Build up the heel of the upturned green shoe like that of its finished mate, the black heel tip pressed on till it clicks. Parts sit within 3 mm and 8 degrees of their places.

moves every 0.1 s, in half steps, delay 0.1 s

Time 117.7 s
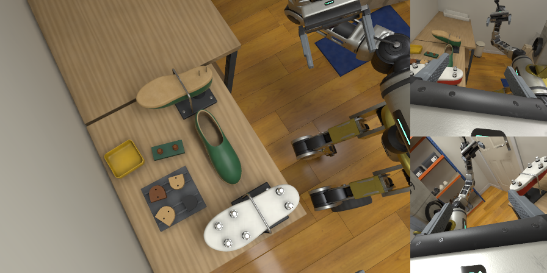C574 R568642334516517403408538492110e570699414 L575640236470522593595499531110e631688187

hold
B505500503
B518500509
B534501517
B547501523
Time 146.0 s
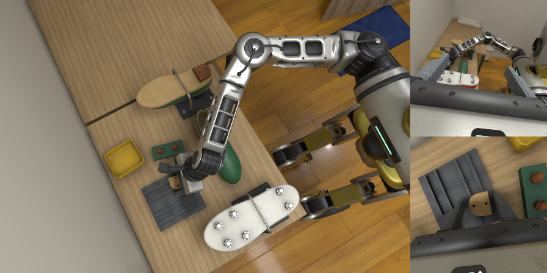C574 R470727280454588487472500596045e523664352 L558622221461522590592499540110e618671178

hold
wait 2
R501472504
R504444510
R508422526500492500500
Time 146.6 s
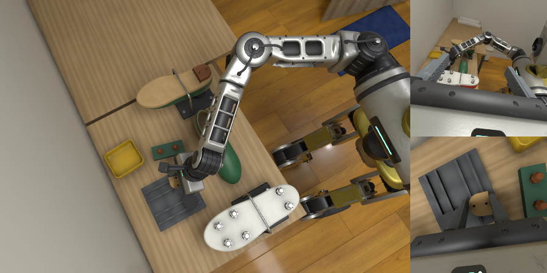C574 R470726280454588487472500596042e523663353 L558622221461522590592499540110e618671178

R512416541500482500500
R516416560500466500500
R520426570501450499500
R522440575500436497500
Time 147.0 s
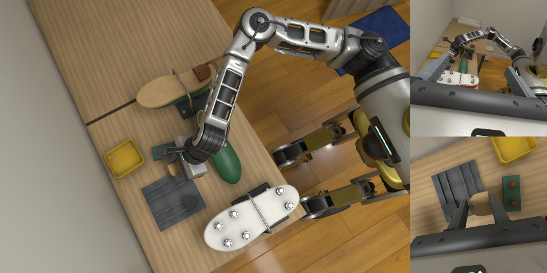C574 R473708288456587480459500591042e525655366 L558622221461522590592499540110e618671178

R525448578500428497500
R524456583500426500500e535510591
R526462585500424500500
R528468587500424500500
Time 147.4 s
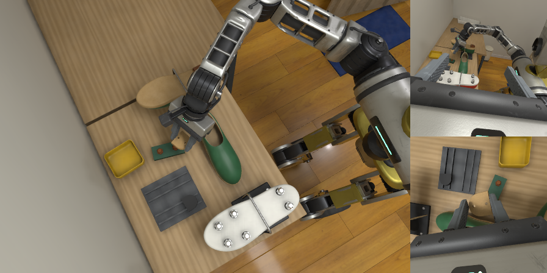C574 R478696305471588462420500560042e531656388 L558622221461522590592499540110e618671178

R526474588501424499500
R526478591500426497500
R528482593500426497500
R528490595500426500500
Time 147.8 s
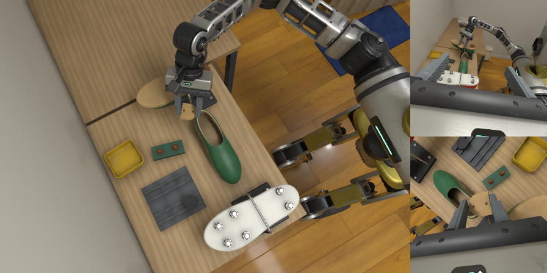C574 R484690324495588452400500509042e537660399 L558622221461522590592499540110e618671178

R529496597500430500500
R529504594501446499500
R526510585501462499500
R520516570501478499500
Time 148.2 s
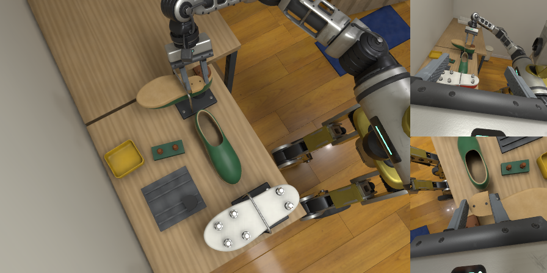C574 R490688345518588455408499462042e540662403 L558622221461522590592499540110e618671178

R514520553
R511518534501498499500
R507512521
hold
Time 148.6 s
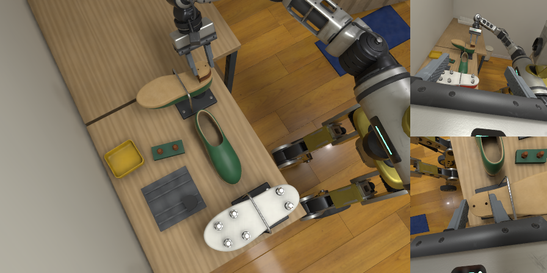C574 R493692357523588457412500453042e544664408 L558622221461522590592499540110e618671178

R500502503
hold
hold
R499504499
R499510499
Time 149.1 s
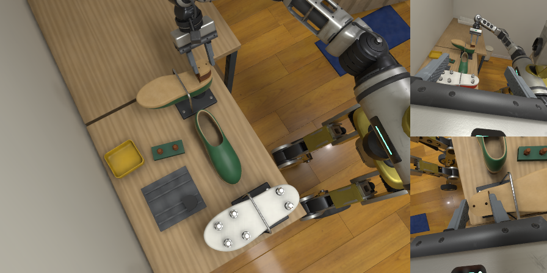C574 R494692358523588458412500453042e545665408 L558622221461522590592499540110e618671178

R500512500
R500510500
R500512500
R500514500e501494501
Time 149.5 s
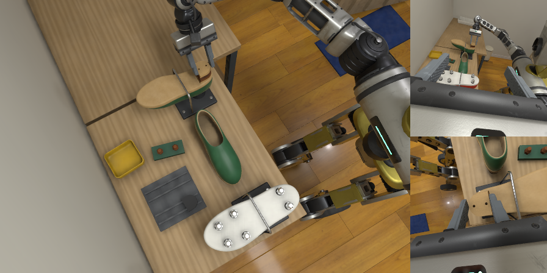C574 R494694358523588458412500453042e545665409 L558622221461522590592499540110e618671178

R500514500e503496503
R500510500
hold
hold
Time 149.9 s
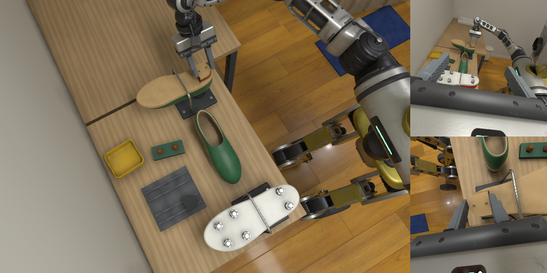C574 R494697358523588458412500453042e545665409 L558622221461522590592499540110e618671178

hold
R500502500500500500514
hold
R500500500
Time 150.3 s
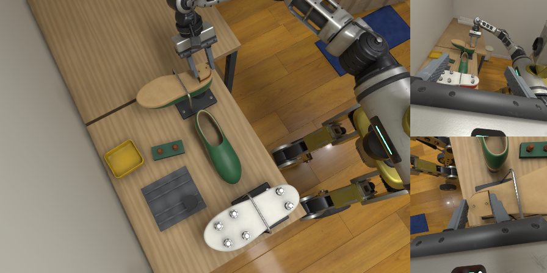C574 R494698358523588458412500453056e546665409 L558622221461522590592499540110e618671178

hold
hold
R500500500
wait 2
R498478483
R495458463
R490456432500506500500
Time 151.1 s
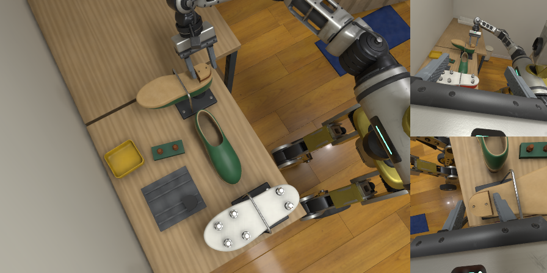C574 R494697358523588458412500453056e545665408 L558622221461522590592499540110e618671178

R487468405500516500500
R486482389500530500500
R484494388500544500500
R485504392497554500500e488486479
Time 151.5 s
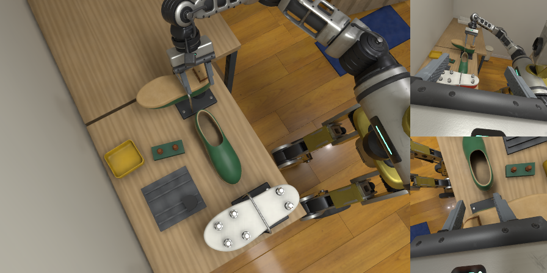C574 R491689338518588455407500463056e539661401 L558622221461522590592499540110e618671178

R487512396497558500500e488486479
R485514401499560501500
R485518401499560501503
R485522401499560501500
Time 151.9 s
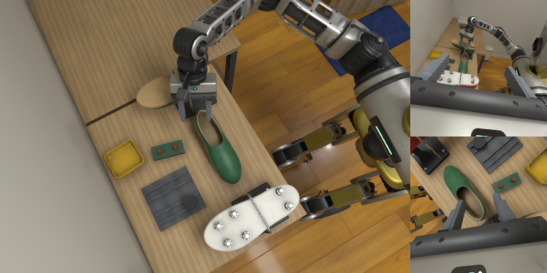C574 R488691316498588452400500504056e535659395 L558622221461522590592499540110e618671178

R485526401499562501500
R485530403497562503500
R485534403497560503500
R487538405499560501500e477478403
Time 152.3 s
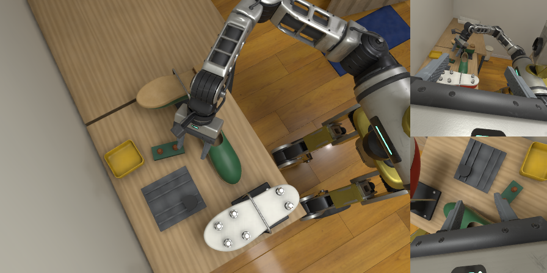C574 R485696294477587457412500547059e529655382 L558622221461522590592499540110e618671178

R485544406499558501500e481482391
R485552412499548501500
R488560421499536501500
R491560439500522503500
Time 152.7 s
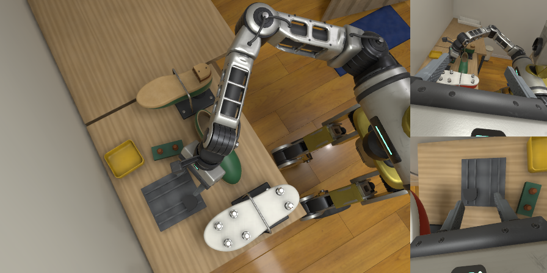C574 R482705274461587468437500578059e525653360 L558622221461522590592499540110e618671178

R492554457500512503500
R493544479
R497530491
R499514499
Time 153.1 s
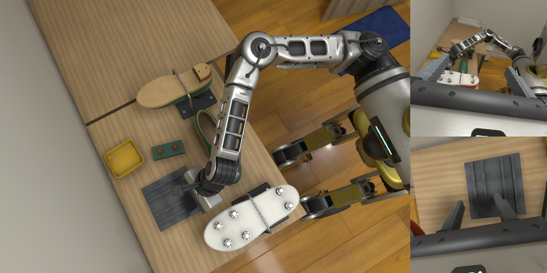C574 R480717264457586473446500584059e524658347 L558622221461522590592499540110e618671178

R500506500
hold
hold
R500516503500498500500
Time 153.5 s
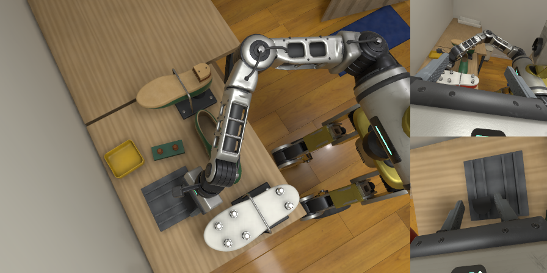C574 R480719264457586473446500584059e524659347 L558622221461522590592499540110e618671178

R498532504
R500536503500498500500
R499530501
R500520500
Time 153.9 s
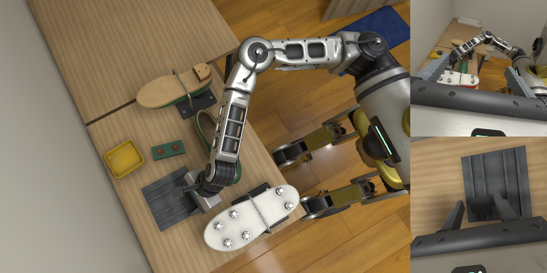C574 R480724264457586472445500584059e524661347 L558622221461522590592499540110e618671178

R500514500
hold
R500502500
R500500500500500500471
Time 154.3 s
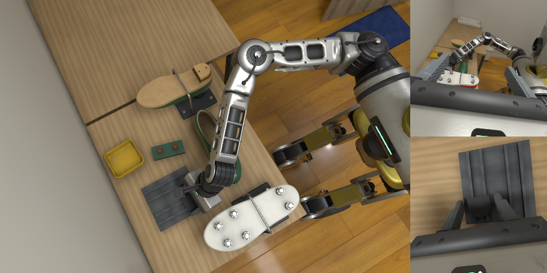C574 R480727264457586472445500584059e523663347 L558622221461522590592499540110e618671178

hold
hold
hold
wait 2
R501472504
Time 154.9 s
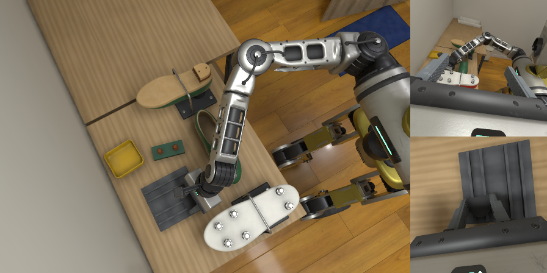C574 R480727264457586472445500584043e523663347 L558622221461522590592499540110e618671178

R501442513
R504420533
R506414555e507450557
R507418574e512450574
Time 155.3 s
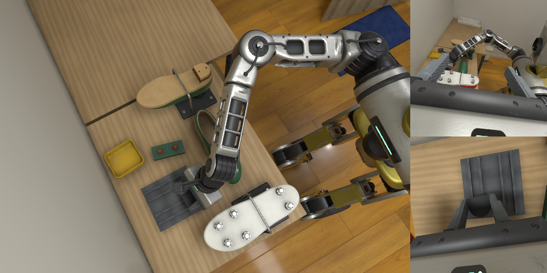C574 R481717268457586472445500584043e524658352 L558622221461522590592499540110e618671178

R509428585501502499500
R511440595501504499500
R510448601
R510458603499504499500
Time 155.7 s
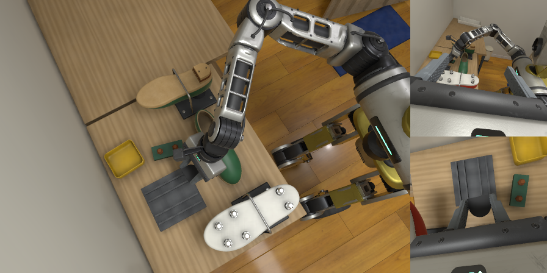C574 R482701285457586473446500584043e527649369 L558622221461522590592499540110e618671178

R510462606
R510466609501504499500
R510472609501504499500
R510478609501504499500e550516585
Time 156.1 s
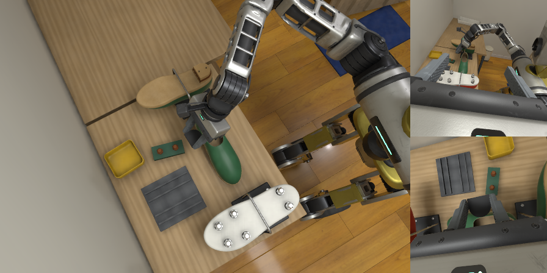C574 R485692308456586473448500586043e535649390 L558622221461522590592499540110e618671178

R512480611501504499500e555520580
R512484613500504500500e559528576
R512490611500504500500
R512496605
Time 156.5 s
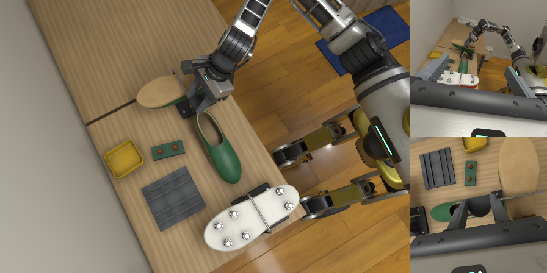C574 R487687332455586474451500587043e547654408 L558622221461522590592499540110e618671178

R509500594
R507504577
R506506561
R503506541
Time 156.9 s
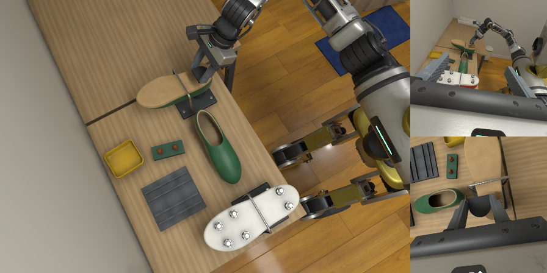C574 R490687352455586475452501587043e558663418 L558622221461522590592499540110e618671178

R502506526
hold
R500502503500502500500
hold
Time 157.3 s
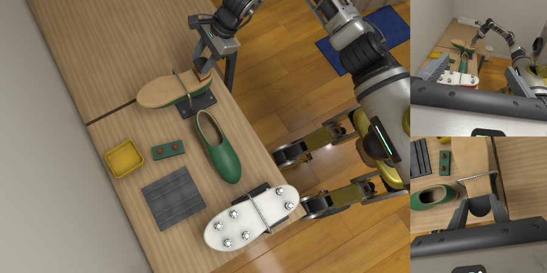C574 R490688358455586475452500588043e562666421 L558622221461522590592499540110e618671178

hold
R500508500
R500516500
R500520500
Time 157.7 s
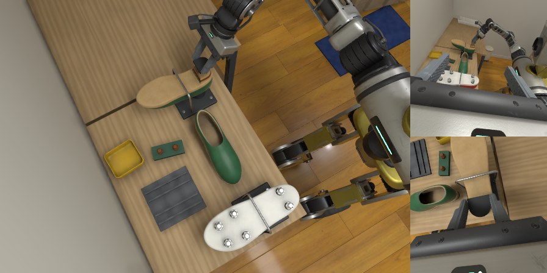C574 R490689358455586475452500588043e562666421 L558622221461522590592499540110e618671178

R500518500
R500514500
R500508500
R500506500
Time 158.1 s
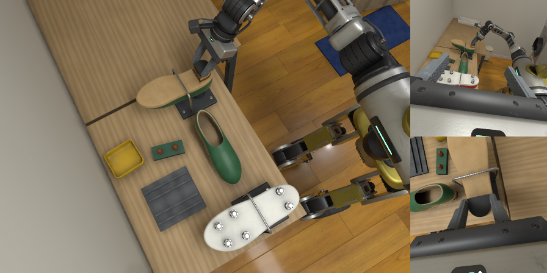C574 R490693358455586475452500588043e562667421 L558622221461522590592499540110e618671178

R500508500
R500510500
R500508500
hold
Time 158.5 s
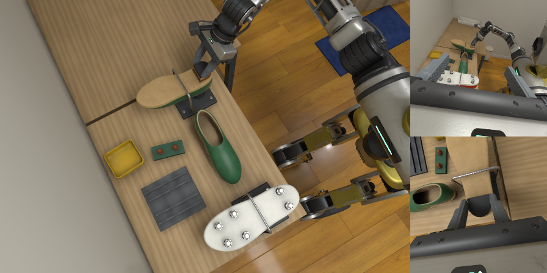C574 R490694358455586475452500588043e563667422 L558622221461522590592499540110e618671178

hold
R500510500
R500516500
R500524500
